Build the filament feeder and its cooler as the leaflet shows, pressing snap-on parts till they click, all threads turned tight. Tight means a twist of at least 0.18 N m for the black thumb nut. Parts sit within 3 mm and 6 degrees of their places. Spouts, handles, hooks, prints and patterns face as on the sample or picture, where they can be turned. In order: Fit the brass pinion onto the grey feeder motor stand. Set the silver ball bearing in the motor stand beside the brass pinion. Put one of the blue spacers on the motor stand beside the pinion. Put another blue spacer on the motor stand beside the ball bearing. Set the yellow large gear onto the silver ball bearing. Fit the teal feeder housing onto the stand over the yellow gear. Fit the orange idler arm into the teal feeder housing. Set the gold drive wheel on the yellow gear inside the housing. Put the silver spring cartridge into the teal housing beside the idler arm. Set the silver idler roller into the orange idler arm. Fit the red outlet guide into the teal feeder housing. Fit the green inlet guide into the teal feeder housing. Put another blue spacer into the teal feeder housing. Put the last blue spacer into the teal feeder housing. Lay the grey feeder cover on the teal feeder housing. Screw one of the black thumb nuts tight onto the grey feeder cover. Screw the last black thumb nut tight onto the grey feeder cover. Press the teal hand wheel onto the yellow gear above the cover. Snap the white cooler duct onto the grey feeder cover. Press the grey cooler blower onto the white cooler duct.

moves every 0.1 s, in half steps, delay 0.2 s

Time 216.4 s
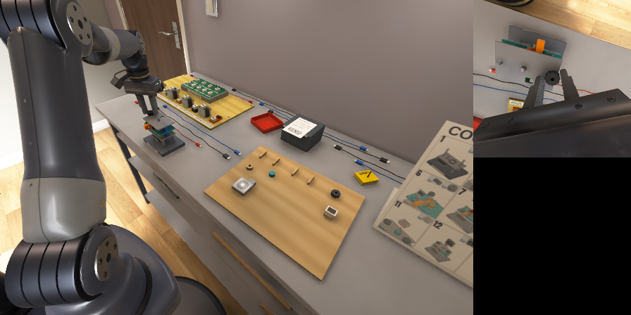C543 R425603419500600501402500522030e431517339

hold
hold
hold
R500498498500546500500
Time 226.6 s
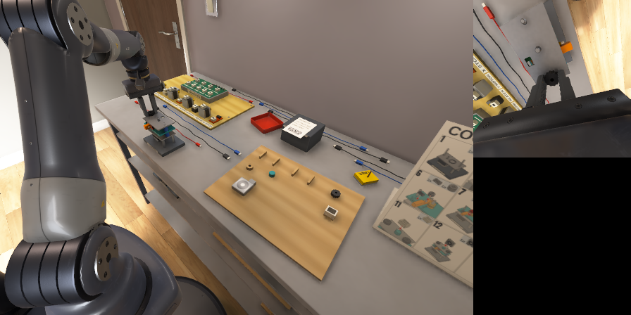C543 R425603419500600500415500448023e431517339

hold
R502496498502492500500
R500496498502454500500
R500498498500414500500
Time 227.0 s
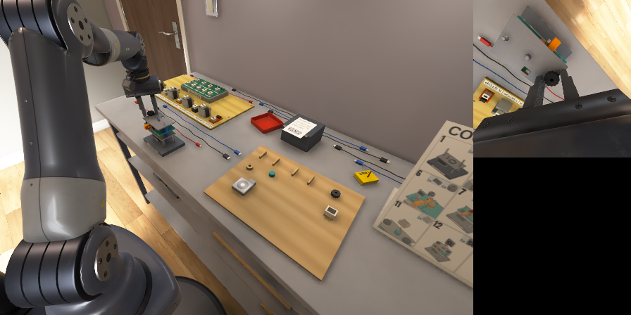C543 R425604419500600500403500474030e431517339

R500500498500396500500
R500498498500392500500
R501498496500390500500
R500498498500390498500
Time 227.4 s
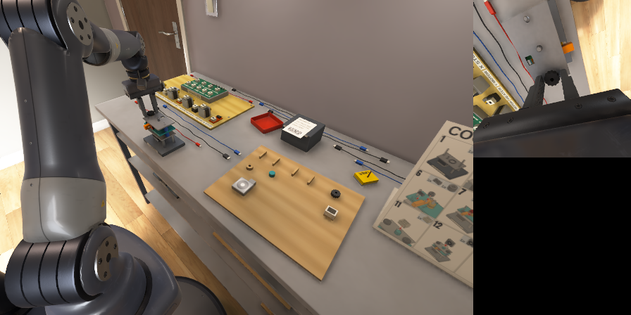C543 R425604419499600500431500428030e431517339

R502498498500392498500
R500498498500392500500
R500498498500392500500
R500498498500390500500
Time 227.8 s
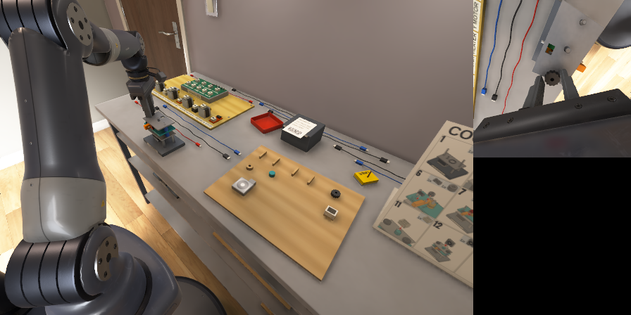C543 R425603419500600500507500400030e431517339

R500498498500392500500
R501498496500390500500
R501498496500392500500
R500498498500392500500
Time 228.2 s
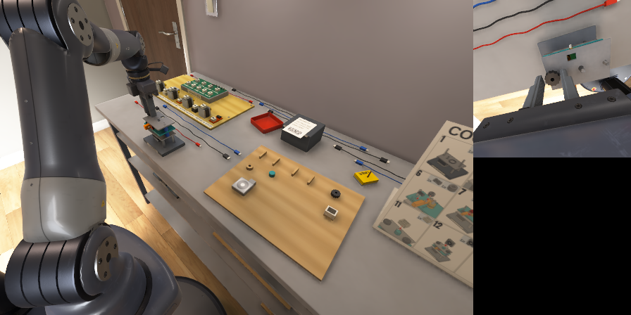C543 R425603419500600500578500438030e431517339

R502498498500392500500
R502498498500392500500
R500498498500390500500
R500498498502392500500
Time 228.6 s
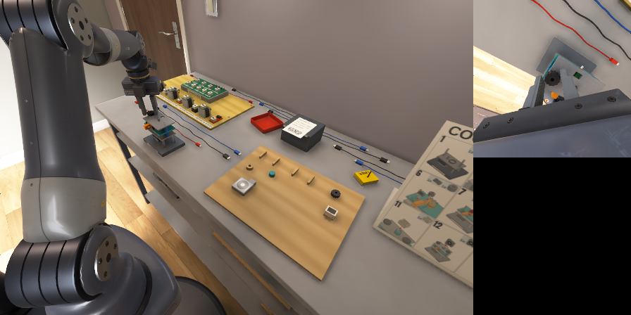C543 R425603419500600499599500515030e431517339

R500498498502392500500
R500498498500392498500
R500498498500390498500
R500498498500390500500
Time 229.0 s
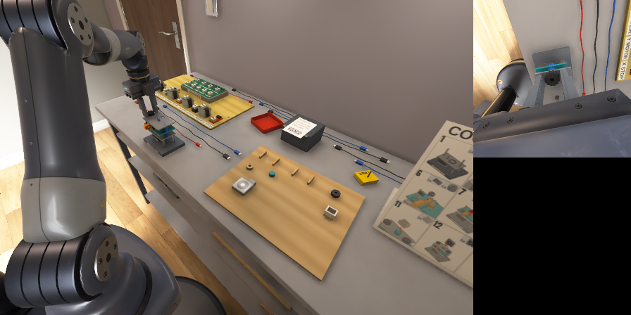C543 R425603419499600500556500583030e431517339

R503498496500392500500
R500498498500390500500
R500498498502390500500
R500498498502390500500
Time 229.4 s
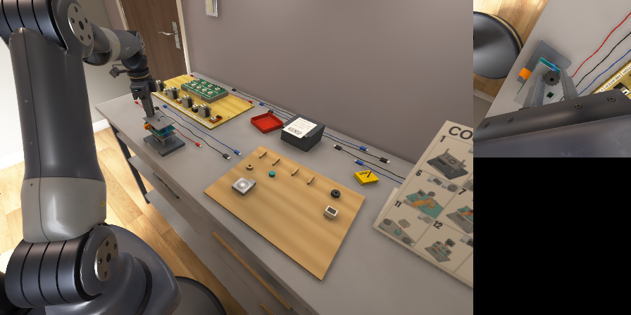C543 R425603419500600500477500597030e431517339

R500498498500390498500
R500498498500400498500
R500498498500438500500
hold
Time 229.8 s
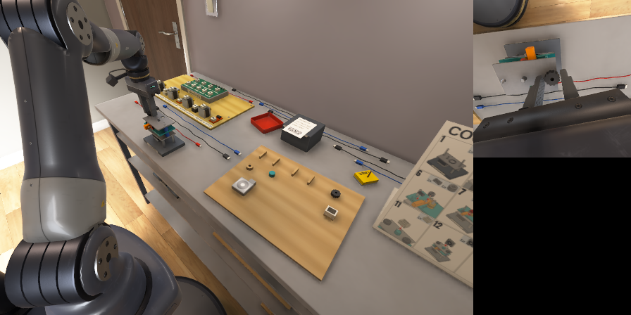C543 R425603419500600500412500548030e431517339

hold
R500500498500500500469
hold
hold
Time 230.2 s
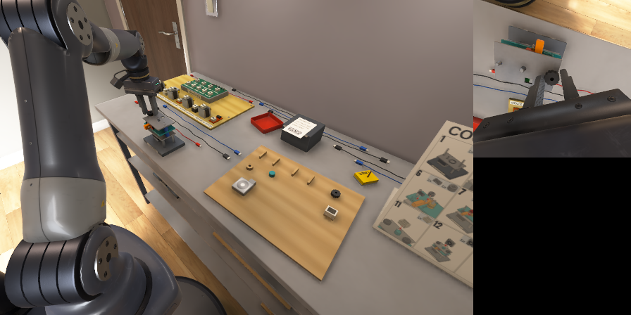C543 R425603419500600500403500523030e431517339

hold
hold
hold
R500498498502546500500
R500498498502592500500
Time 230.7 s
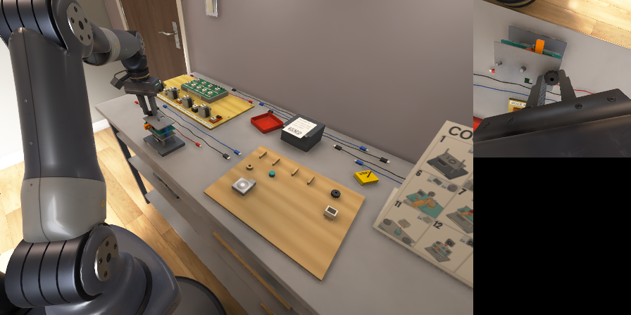C543 R425603419500600500403500522024e431517339

R500498498500606502500
R500498498500608502500
R500498498500608500500
R500498498500610500500
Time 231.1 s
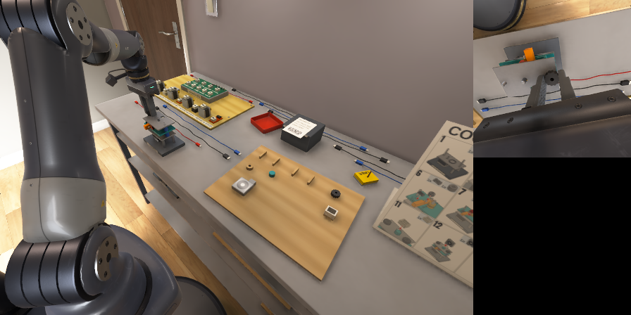C543 R425603419500600500428500570024e431517339

R500498498500610500500
R500498498500608500500
R500498498500610502500
R500498498500610502500
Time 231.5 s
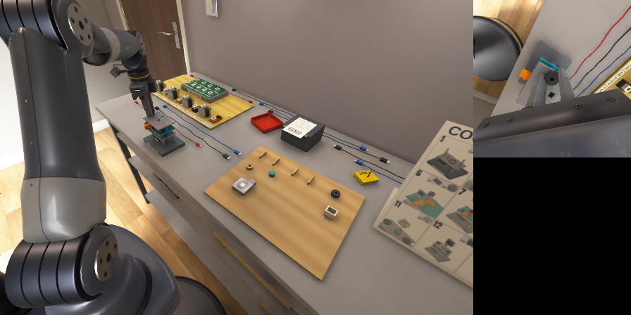C543 R425603419500600500502500600023e431517339

R500498498500608500500
R500498498500610500500
R500498498502608500500
R500498498502608500500
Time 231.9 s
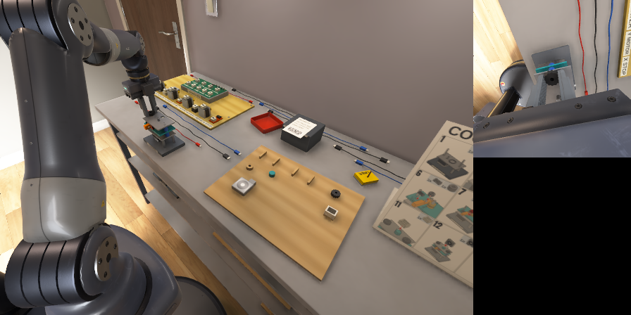C543 R425603419500600499575500566023e431517339

R500498498500608502500
R500498498500608502500
R500498498502610500500
R500498498502608500500
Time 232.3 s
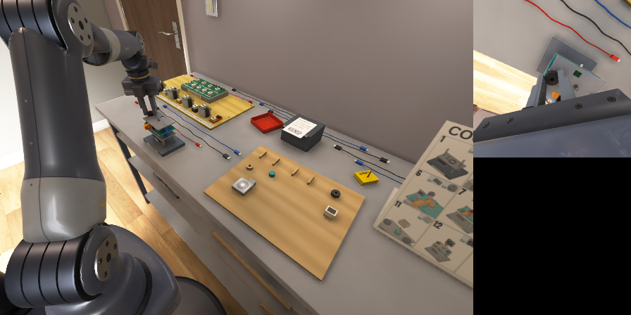C543 R425603419500600499599500489023e431517339

R500498498500608502500
R500498498500608502500
R500498498502610500500
R502498498502608500500
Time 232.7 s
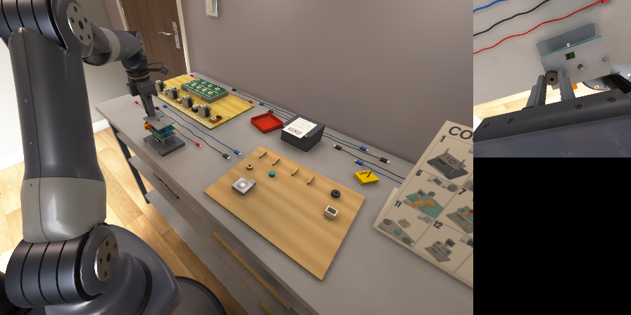C543 R425603419500600500560500420023e431517339

R502498498500608502500
R502498498500608502500
R502498498500610500500
R500498498500610500500
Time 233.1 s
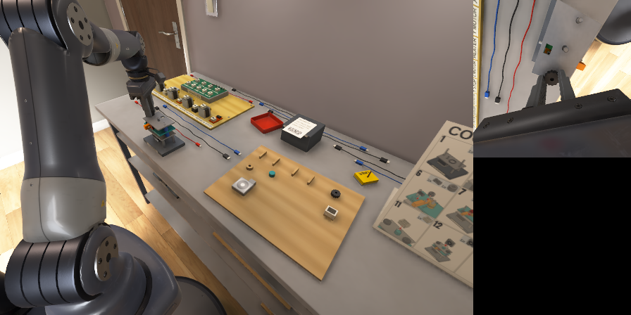C543 R425603419499600500481500402023e431517339

R500498498500610500500
R500498498500600500500
R500498498500564500500
hold
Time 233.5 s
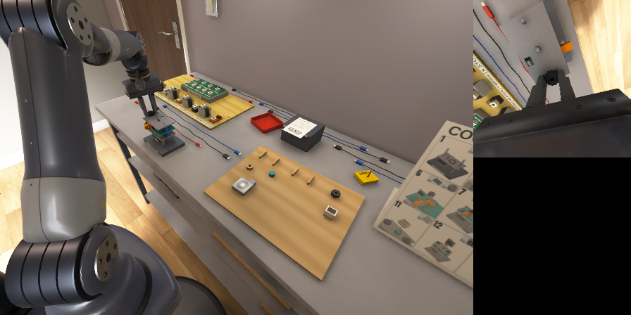C543 R425603419500600500415500448023e431517339

hold
hold
R501498496500502500510
R501498496500500500508
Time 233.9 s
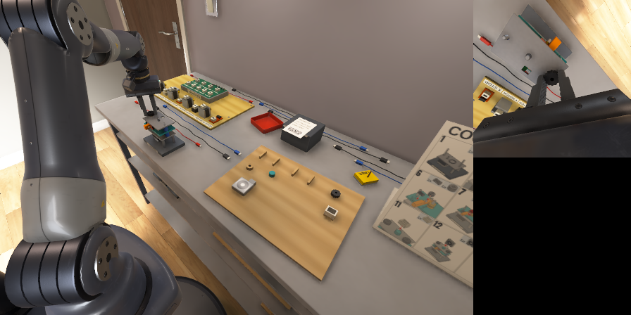C543 R425603419500600500404500473023e431517339

R500498498500500500500
hold
R500500498500476500500
R501498496500432500500
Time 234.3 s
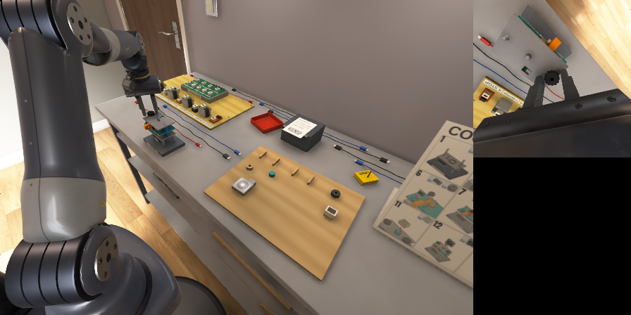C543 R425603419500600500404500474031e431517339

R501498496500402500500
R502498498500392500500
R502498498500390500500
R500498498502390500500
